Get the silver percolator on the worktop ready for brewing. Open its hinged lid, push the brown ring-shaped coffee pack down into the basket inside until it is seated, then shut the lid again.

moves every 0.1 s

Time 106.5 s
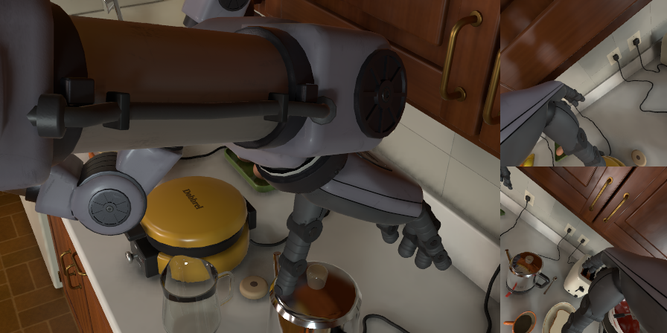C532 R520586352500600500588500548096t515488623i526605624m505606625r484606622l460602603e452515277 L508603463500600500412500452096t515512623i526395624m505394625r484394622l460398603e452619422

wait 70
Rm500495500r500499500
Rm500471496r502482501l501495503
Rm500446477r504452489l507468506
Ri500499500m500446460r505437461l512441488
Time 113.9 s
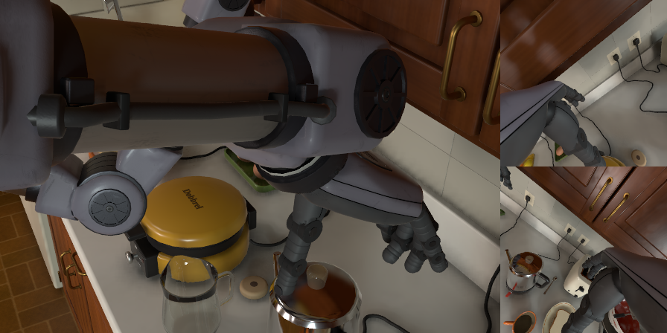C532 R520586352500600500588500548094t515488623i526605624m505589624r485596623l461599605e452515277 L508603463500600500412500452096t515512623i526395624m505394625r484394622l460398603e452619422

Rm500467455r503455449l511444462
Rm500489470r501481461l506468451
Ri500501500r500498479l501493467
Rl500499490
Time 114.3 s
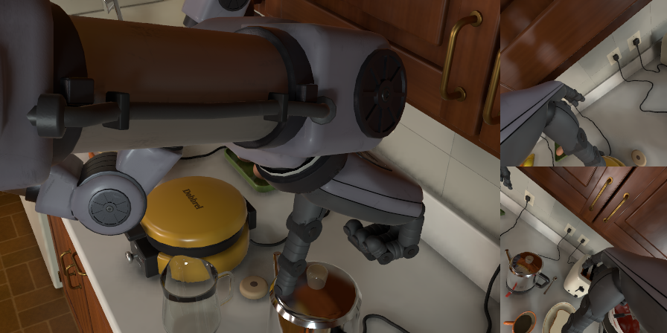C532 R520586352500600500588500548071t515488623i526604625m505544576r489540573l473537566e452515277 L508603463500600500412500452096t515512623i526395624m505394625r484394622l460398603e452619422

Rr500500495l500500497
Rt500503501i499493501
R500501500t500506501i499489501l500501498
R500502500t500509501i499488500
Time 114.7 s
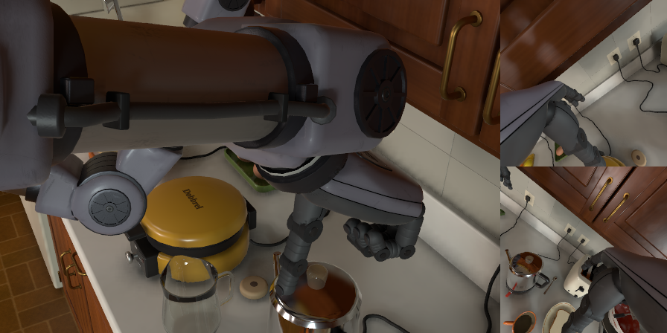C532 R520586352500600500588500548066t515490624i525598626m505544575r489540566l473537560e452515277 L508603463500600500412500452096t515512623i526395624m505394625r484394622l460398603e452619422

Rt500511501i499490500
Rt500511500i499491500
Rt500511500i499490500
Rt500511500i499489500
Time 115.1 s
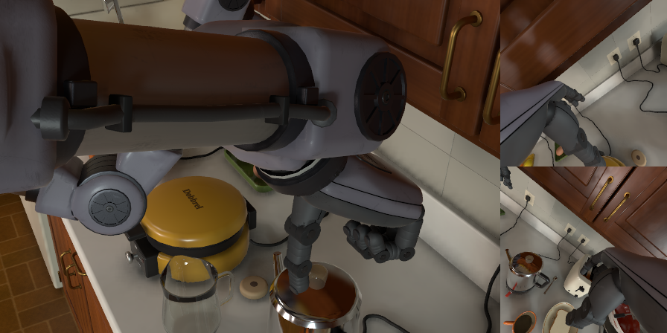C532 R520586352500600500588500548046t515504624i524586626m505544575r489540566l473537560e453515277 L508603463500600500412500452096t515512623i526395624m505394625r484394622l460398603e452619422

Rt500511500i500495500
Rt500509500i500495500 B495505507
Rt500503500i500495500m500500499 B485515520
Rt501514498i499482497m500500497r500500498l500500498 B473526536
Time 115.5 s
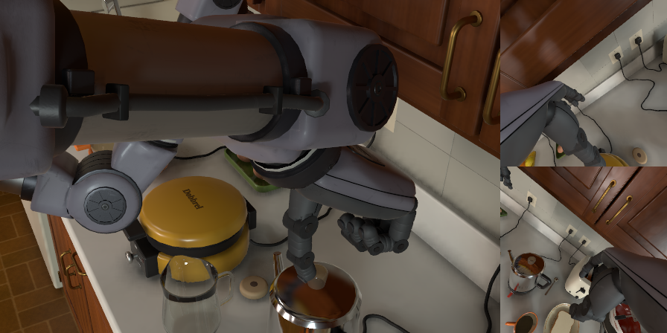C532 R517586355500600500587500550031t515515625i523578626m505544575r489540566l473537560e451515280 L503603466500600500413500450096t515512623i526395624m505394625r484394622l460398603e448619424

Rt500498500i500499500m500500499r500500499l500500499 B463534549
Rt499500500m500500501r500500501l500500501 B457540557
Rt499496501r500500501l500500501 B456541558
Rm500500501 B458539555
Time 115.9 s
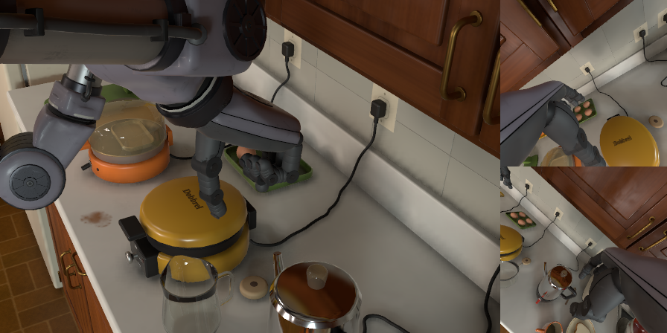C532 R495586379500600500578500562029t515516624i523576625m505544574r489540566l473537560e441514295 L463603487500600500422500438096t515512623i526395624m505394625r484394622l460398603e416619437

B464533547
B474524535
B486513519
hold
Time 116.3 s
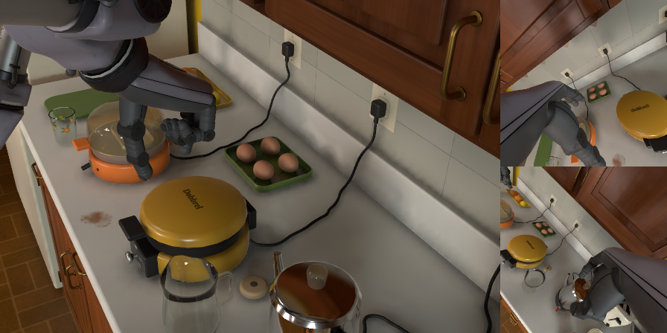C532 R476587394500600500571500570029t515516625i523577625m505544575r489540566l473537560e432514304 L434603498500600500429500430096t515512623i526395624m505394625r484394622l460398603e392619443

hold
hold
hold
hold
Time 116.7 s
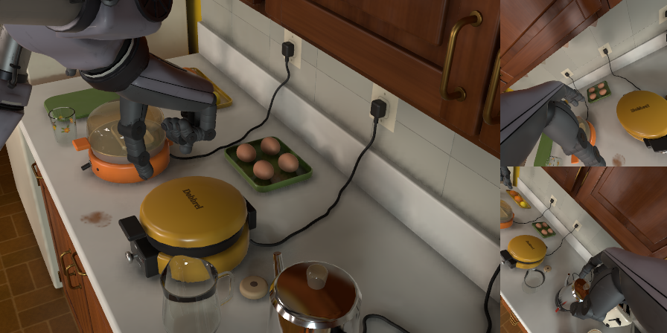C532 R477586394500600500571500570029t515516625i523577625m505544575r489540566l473537560e433515304 L435603498500600500428500430096t515512623i526395624m505394625r484394622l460398603e393619443

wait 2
R500500500501501501500
R501499500502503502500
R502497499504506503500
R503496499505508504500
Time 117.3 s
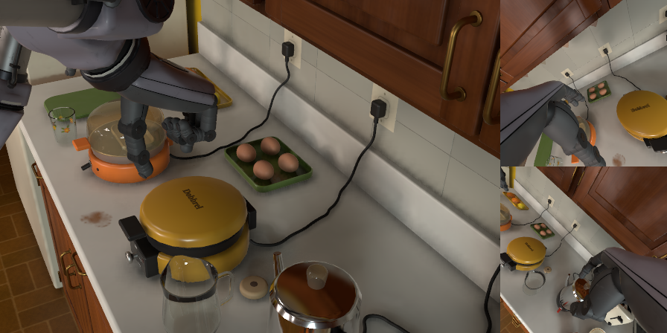C532 R477586394498600503574500567029t515516625i523577625m505544575r489540566l473537560e433515303 L435603498500600500428500430096t515512623i526395624m505394625r484394622l460398603e393619443

R504496498507510506500
R506495498509511507500
R507494498510513508500
R507494497511516510500
